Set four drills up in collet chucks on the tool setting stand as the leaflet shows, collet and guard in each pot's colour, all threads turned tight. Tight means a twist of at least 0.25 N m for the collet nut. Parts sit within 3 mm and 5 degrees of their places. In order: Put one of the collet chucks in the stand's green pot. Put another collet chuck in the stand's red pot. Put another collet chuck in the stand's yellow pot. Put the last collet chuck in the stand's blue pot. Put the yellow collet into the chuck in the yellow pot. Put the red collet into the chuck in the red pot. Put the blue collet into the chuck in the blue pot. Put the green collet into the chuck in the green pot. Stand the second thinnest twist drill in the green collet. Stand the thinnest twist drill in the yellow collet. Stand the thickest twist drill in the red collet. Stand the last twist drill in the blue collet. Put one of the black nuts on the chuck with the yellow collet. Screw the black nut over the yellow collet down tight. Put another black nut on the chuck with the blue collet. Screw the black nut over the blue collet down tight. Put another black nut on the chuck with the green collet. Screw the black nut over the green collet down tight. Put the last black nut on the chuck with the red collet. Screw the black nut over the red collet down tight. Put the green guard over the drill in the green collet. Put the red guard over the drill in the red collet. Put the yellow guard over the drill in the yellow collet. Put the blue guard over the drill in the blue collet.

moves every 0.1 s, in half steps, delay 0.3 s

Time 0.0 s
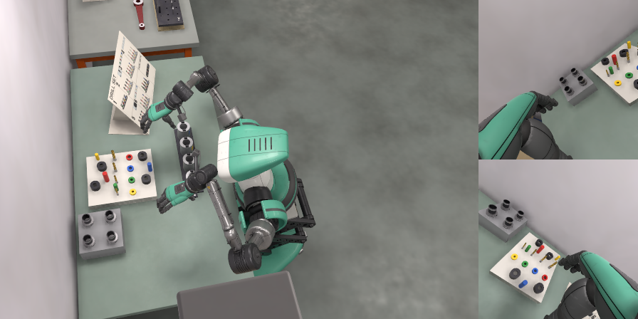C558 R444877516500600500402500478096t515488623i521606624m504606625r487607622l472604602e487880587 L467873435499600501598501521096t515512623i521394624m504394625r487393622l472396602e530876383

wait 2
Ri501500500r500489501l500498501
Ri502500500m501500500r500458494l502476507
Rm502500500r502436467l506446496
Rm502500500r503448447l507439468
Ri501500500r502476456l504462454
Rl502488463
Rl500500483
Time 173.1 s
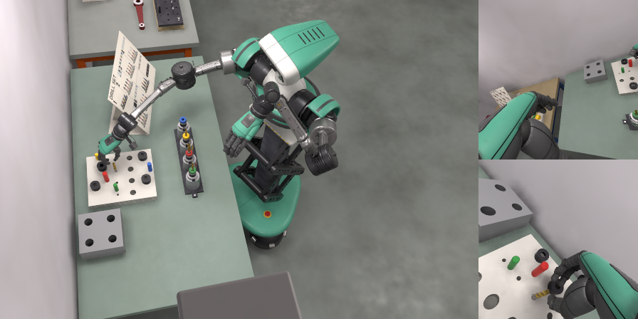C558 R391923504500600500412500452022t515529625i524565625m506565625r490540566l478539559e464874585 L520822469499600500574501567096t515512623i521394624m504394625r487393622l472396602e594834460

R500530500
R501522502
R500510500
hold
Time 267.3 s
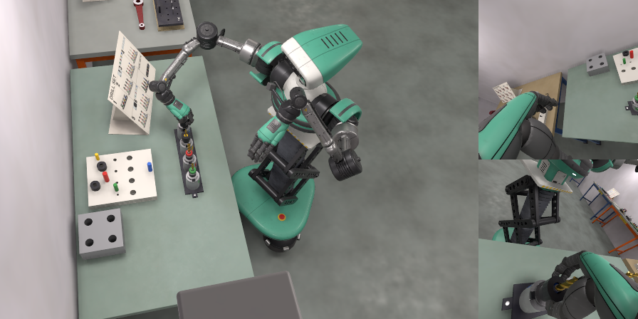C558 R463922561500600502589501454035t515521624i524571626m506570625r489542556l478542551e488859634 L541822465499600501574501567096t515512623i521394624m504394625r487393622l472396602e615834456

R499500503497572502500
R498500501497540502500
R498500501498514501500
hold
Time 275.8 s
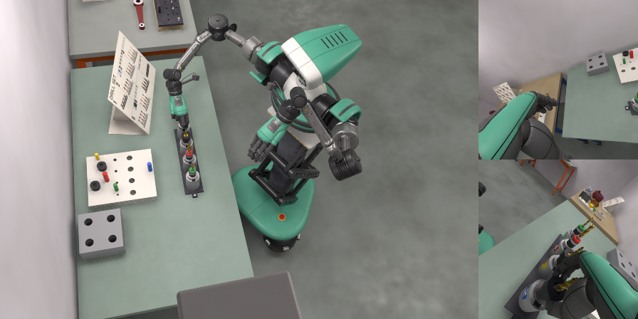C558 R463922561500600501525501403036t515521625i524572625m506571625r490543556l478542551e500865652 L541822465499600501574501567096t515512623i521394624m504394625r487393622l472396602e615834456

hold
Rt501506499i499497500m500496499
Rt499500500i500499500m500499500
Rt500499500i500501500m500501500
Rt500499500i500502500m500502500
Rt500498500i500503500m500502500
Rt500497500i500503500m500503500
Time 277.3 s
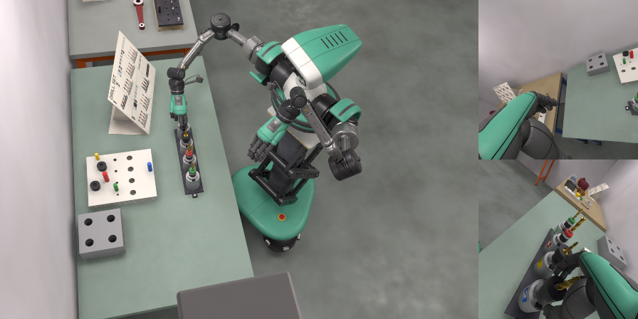C558 R463922561500600500514500401052t515513625i524580626m506580626r490541562l479539556e502865654 L541822465499600500574501567096t515512623i521394624m504394625r487393622l472396602e615834456

R501500497502394499500r500500502e444474417
R501500497502392499500r500499501
R499498498500392500500r500499501
R503500501500390500500e464486412
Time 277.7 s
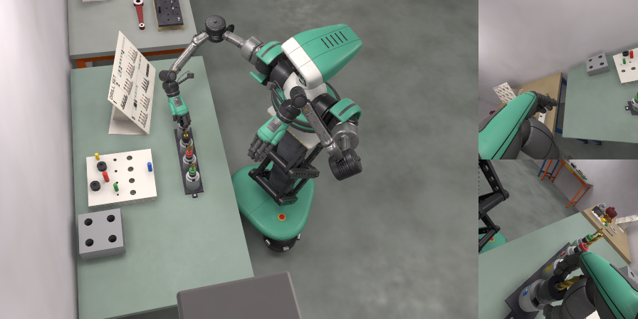C558 R463922561500600500558500419052t515513625i524580626m506580626r490541564l478539559e494863645 L541822466499600500574501567096t515512623i521394624m504394625r487393622l472396602e615834456

R501498502502390499500
R498498501503390501500
R499498498503390501500
R502498499503390501500e493484451
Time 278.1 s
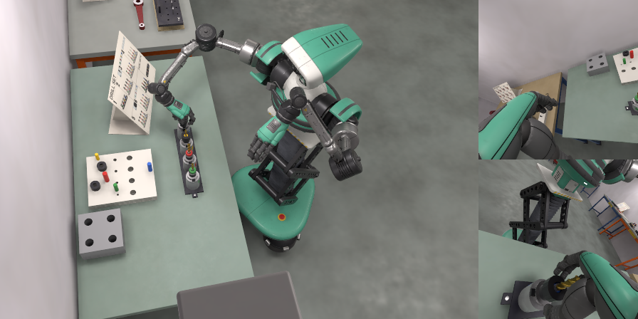C558 R463922561500600499599500488051t515514625i524580626m506580626r490540566l478539559e485859627 L541822465499600500574501567096t515512623i521394624m504394625r487393622l472396602e615834456

R503498501501392502500
R501498502501392502500
R499500503501390502500e500486500
R498500501501390502500
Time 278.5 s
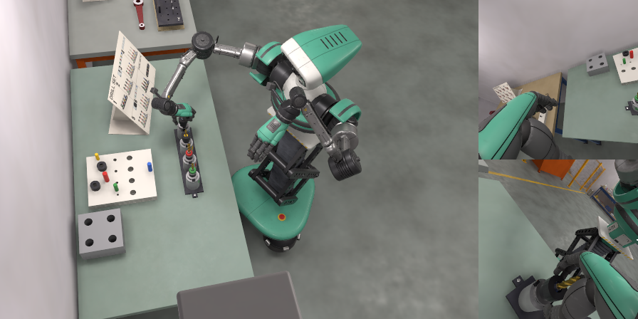C558 R463922561501600499576500565051t515514625i524580626m506580626r490540566l478539559e482857614 L541822465499600500574501567096t515512623i521394624m504394625r487393622l472396602e615834456

R500500500501390502500
R500498500501392502500e509490541
R501498502501392502500
R501498502500390500500
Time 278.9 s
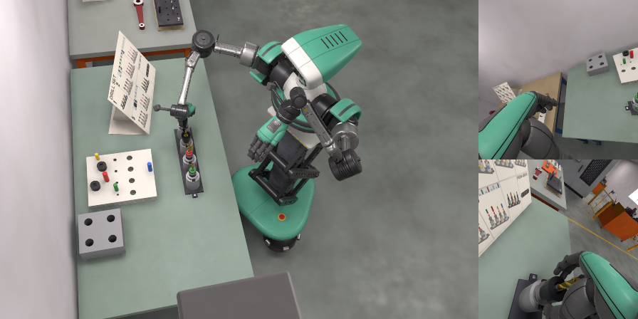C558 R463922561501600499504501600051t515514625i524580626m506580626r490540566l478539559e483854614 L541822465499600500574501567096t515512623i521394624m504394625r487393622l472396602e615834456

R501500502500390500500e528508587
R500500500498392501500
R502500499497392499500
R501500502500392500500
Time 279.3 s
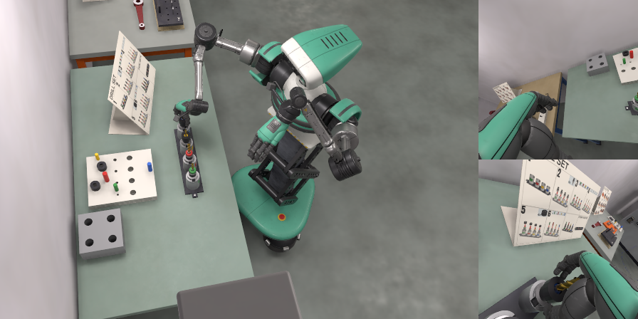C558 R463922561501600500429500571051t515514625i524580626m506580626r490540566l478539559e485853626 L541822465499600501574501567096t515512623i521394624m504394625r487393622l472396602e615834456

R499498503498400501500
R498498501498418501500
R500500500498446501500
R500500500497476499500
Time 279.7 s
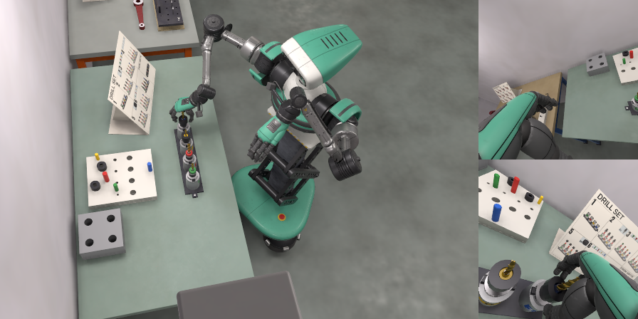C558 R463922561501600501400501496051t515514625i524580626m506580626r490540566l478539559e495861647 L541822465499600501574501567096t515512623i521394624m504394625r487393622l472396602e615834456

R499500498497494499500
hold
Rt500505500i500495500m500495500
hold
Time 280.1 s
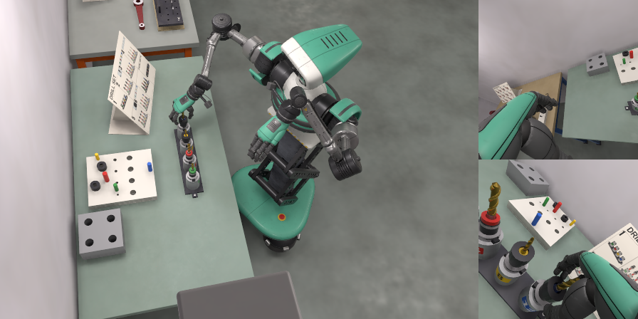C558 R463922561500600501411500455051t515514625i524580626m506580626r490540566l478539559e504868656 L541822466499600500574501567096t515512623i521394624m504394625r487393622l472396602e615834456

Rt500505500i500495500m500495500
Rt500505500i500494500m500494500
R500498500t500505500i500495500m500495500
Rt500500499i500494500m500494500
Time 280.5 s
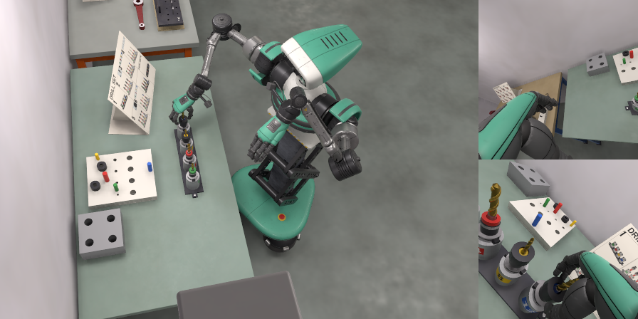C558 R463922561500600500411500455045t515517625i524576626m506576626r490540566l478539559e504868656 L541822465499600500574501567096t515512623i521394624m504394625r487393622l472396602e615834456

Rt500503499i500499499m500499499
Rt500508498i500497499m500497498r500500499
Rt501514498i499495499m500496498r500500497l501500498
Rt501516497i499494499m500494498
R500500500500514500500r500500497l501501497
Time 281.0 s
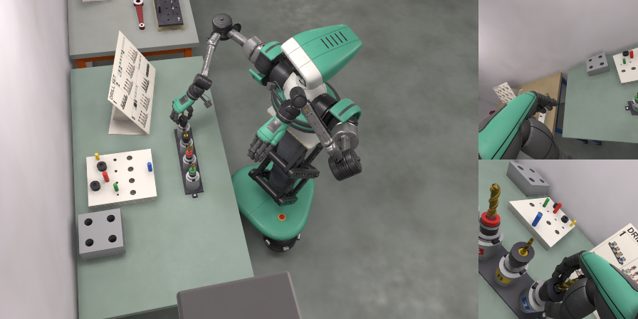C558 R463922561500600500411500455038t515518624i524571625m506571626r490540566l478539559e504868656 L541822465499600500574501567096t515512623i521394624m504394625r487393622l472396602e615834456

R500500500500540500500i499493499r500500497
R500500500500570500500t501513498l501500498
R500500500500594500500r500500497l500500498
R500500500502606499500
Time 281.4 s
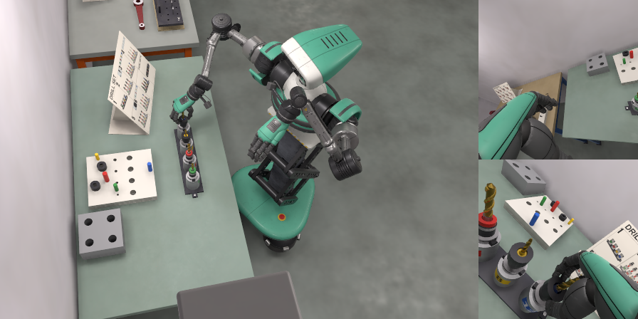C558 R463922561500600500407500462036t515521624i524571625m506571625r490540563l479540556e503867656 L541822466499600500574501567096t515512623i521394624m504394625r487393622l472396602e615834456

R499500498503608501500r500501497l500500498
R500500500503610501500e453466391
R500500500502610499500t503514498r500501498l500501498
R500500500502610499500
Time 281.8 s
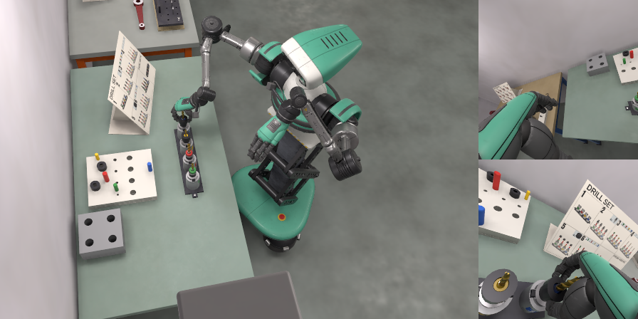C558 R463922561500600499405501531036t514520624i524571626m506571625r490540560l479540554e492859641 L541822465499600500574501567096t515512623i521394624m504394625r487393622l472396602e615834456

R502500499502610499500e483490429 Le500500500
R499500498502610499500t504514497r500501499l500501499e491486443
R499500498499610498500
R500500500499610498500
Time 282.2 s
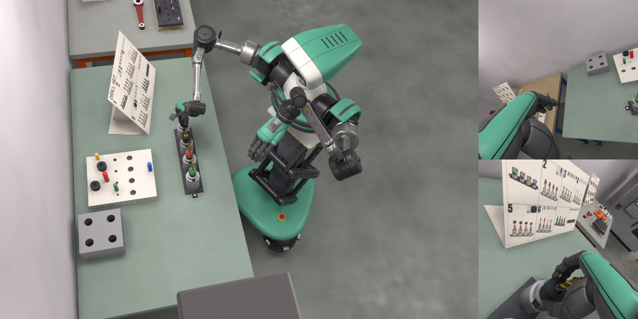C558 R463922561499600500459500591036t514521625i524571626m506571625r490541557l478541552e484855621 L541822465499600500574501567096t515512623i521394624m504394625r487393622l472396602e615834456

R500500500499610498500i499493498r499501499e497510490
R499500498499610498500
R497500499500610500500
R498500501498610501500
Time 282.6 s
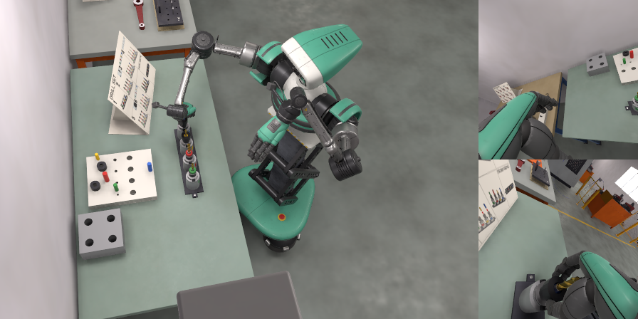C558 R463922561500600500539500592035t515521624i524571626m506571625r490542557l478542551e482855612 L541822465499600500574501567096t515512623i521394624m504394625r487393622l472396602e615834456

R498500501497610499500
R498502501497610499500
R498502501498610501500
R498500501498612501500
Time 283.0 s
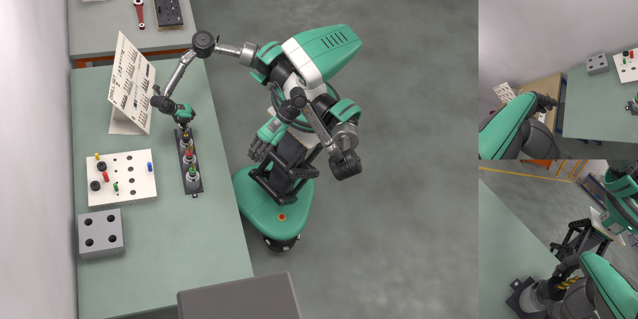C558 R463922561499600501594500534035t515521624i524572625m506571625r489543556l478542551e482857616 L541822465499600500574501567096t515512623i521394624m504394625r487393622l472396602e615834456

R498500501498612501500
R498502501497610502500
R499502503497610502500
R499500503497602502500
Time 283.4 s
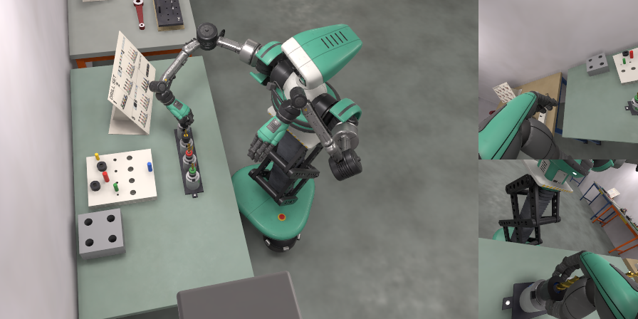C558 R463922561500600502589501453035t515521624i524571625m506571625r489543556l478542551e487860631 L541822465499600501574501567096t515512623i521394624m504394625r487393622l472396602e615834456

R498500501498584501500
R498500501498556501500
R498500501497526502500
hold
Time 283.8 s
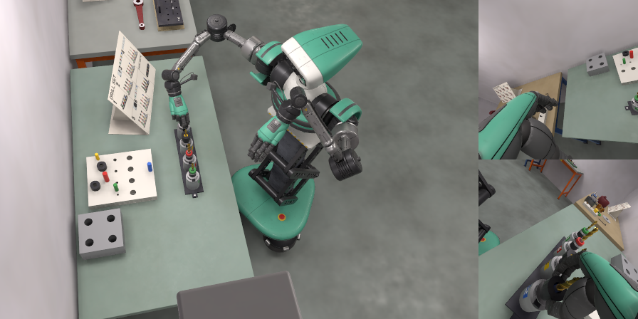C558 R463922561500600501531501405035t515521624i524571625m506571625r489543556l478542551e498864650 L541822465499600501574501567096t515512623i521394624m504394625r487393622l472396602e615834456

hold
hold
hold
Rt501506499i499496499m500497499
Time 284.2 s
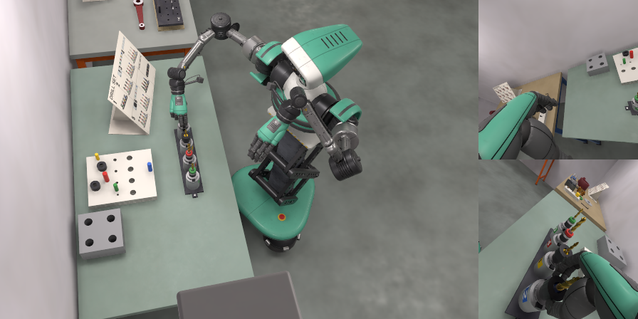C558 R463922561500600500514500401035t516521624i524571625m506571625r489543556l478542551e502865655 L541822465499600500574501567096t515512623i521394624m504394625r487393622l472396602e615834456

Rt499500500i500499500m500499500
Rt500499500i500501500m500501500
Rt500499500i500502500m500502500
Rt500498500i500502500m500502500
Rt500497500i500503500m500503500
Rt500494500i500506500m500506500r500500503l501498502
R502500499r500499504l500499503
Rt500497500r501497505l501498505
Rr500498506l500499504
R500500500502486499500r500500504
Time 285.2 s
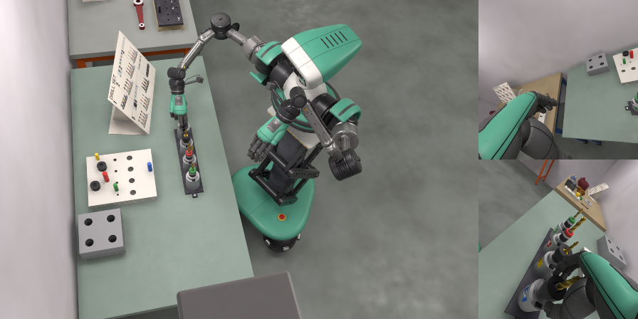C558 R463922561500600500514500401045t516517624i524576625m506576625r490543556l478542552e502865655 L541822465499600500574501567096t515512623i521394624m504394625r487393622l472396602e615834456

R500500500502458499500r500501503l500500502
R500500500500430500500r500500502
R499498498499408498500l501500502e450482436
R499498498499396498500
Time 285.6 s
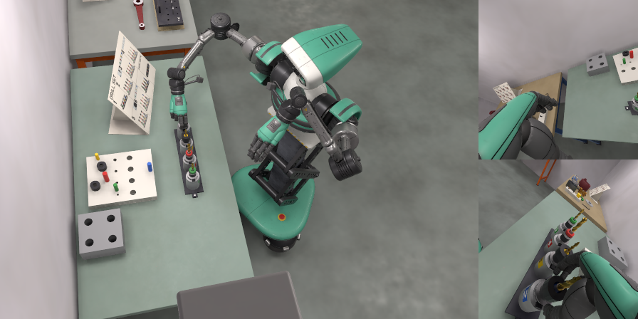C558 R463923561500600500518500402051t515514624i524580625m506579625r490540563l478540557e501865654 L541822466499600500574501567096t515512623i521394624m504394625r487393622l472396602e615834456

R501498497500392500500r500500501e447478410
R502500499502390499500
R500496500502390499500
R500498500502390499500
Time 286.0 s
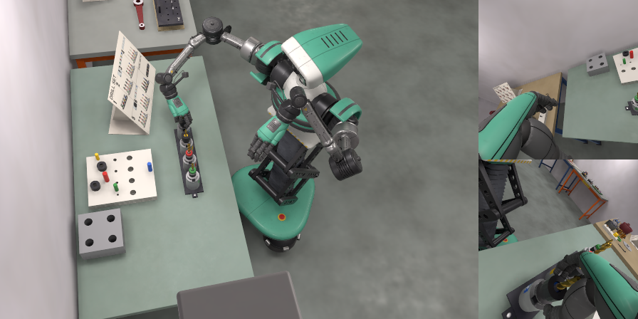C558 R463922561500600499573500432051t515514624i524580625m506579625r490540565l479540559e492862641 L541822466499600500574501567096t515512623i521394624m504394625r487393622l472396602e615833456

R500500500501390502500e480484424
R500500500501390502500
R502498499503390501500
R502500499503392501500
